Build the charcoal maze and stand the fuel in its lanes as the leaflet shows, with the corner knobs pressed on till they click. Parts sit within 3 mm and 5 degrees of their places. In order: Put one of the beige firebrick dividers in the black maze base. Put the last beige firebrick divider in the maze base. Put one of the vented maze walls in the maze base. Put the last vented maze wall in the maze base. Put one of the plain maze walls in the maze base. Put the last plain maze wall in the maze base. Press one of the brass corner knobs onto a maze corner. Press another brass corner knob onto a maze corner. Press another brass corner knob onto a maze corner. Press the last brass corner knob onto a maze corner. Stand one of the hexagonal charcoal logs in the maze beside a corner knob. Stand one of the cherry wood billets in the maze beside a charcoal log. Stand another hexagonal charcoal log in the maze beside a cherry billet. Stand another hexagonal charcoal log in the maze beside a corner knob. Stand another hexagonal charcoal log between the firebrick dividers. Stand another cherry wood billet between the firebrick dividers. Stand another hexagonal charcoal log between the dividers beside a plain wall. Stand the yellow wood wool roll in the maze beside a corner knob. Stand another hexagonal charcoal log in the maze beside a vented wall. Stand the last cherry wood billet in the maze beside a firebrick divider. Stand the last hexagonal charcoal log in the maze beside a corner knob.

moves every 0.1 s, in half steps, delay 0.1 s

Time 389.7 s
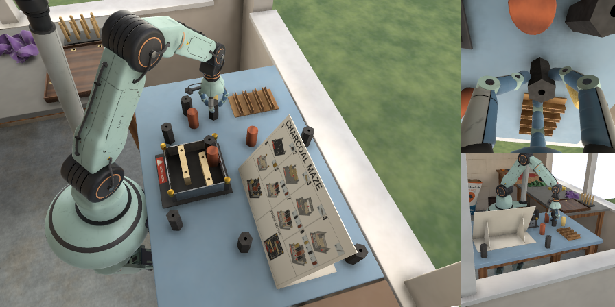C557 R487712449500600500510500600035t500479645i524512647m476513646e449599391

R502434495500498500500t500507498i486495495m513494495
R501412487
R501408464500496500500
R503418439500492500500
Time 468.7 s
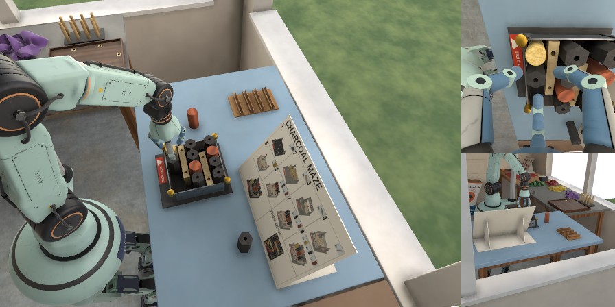C557 R455697391502600500596498474052t500466647i530517647m471517647e412583335

R528502599499494503500
R528504601501494502500
R527504602502494499500
R528504601502494499500
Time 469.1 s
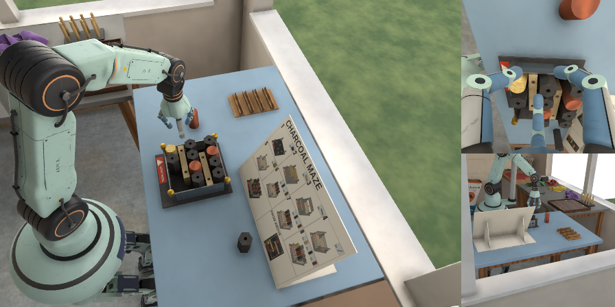C557 R461697413500600499597500477053t500465647i530517647m470517647e420588349

R528504599503494501500
R525504594503494501500
R523508584
R517518556502498499500
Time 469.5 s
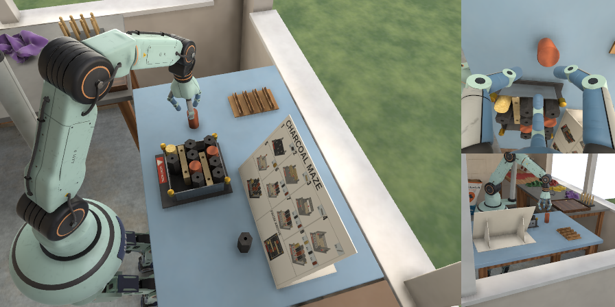C557 R466698434500600499598500482053t500465647i530517647m470517647e427597365

R509526529502498499500
R502518510
hold
hold
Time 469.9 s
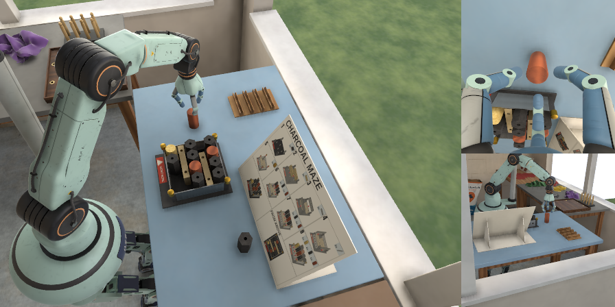C557 R468702440500600500598500483053t500465647i530517647m470517647e430602372

hold
R501512497
R501524497500498500500
R501534497
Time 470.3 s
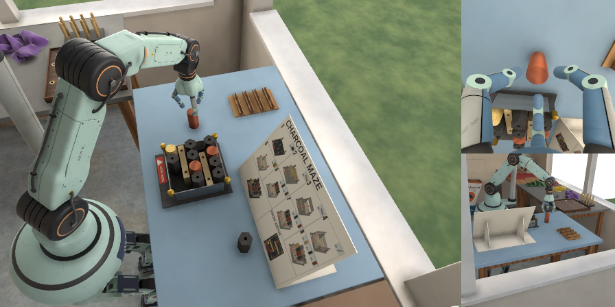C557 R468703439500600500598500483053t500465647i530517647m470517647e430602372

R501538497
R499538498
R499530498
R500516500
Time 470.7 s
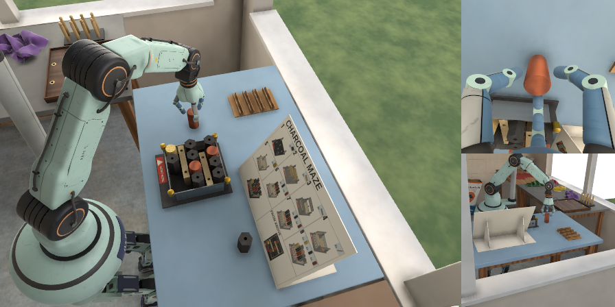C557 R468711439500600500599500483053t500465647i530517647m470517647e432605374

hold
R500500500
Rt500506500i494497500m505497500
Rt500512500i489494500m510494500
Rt500504500i497499500m502499500
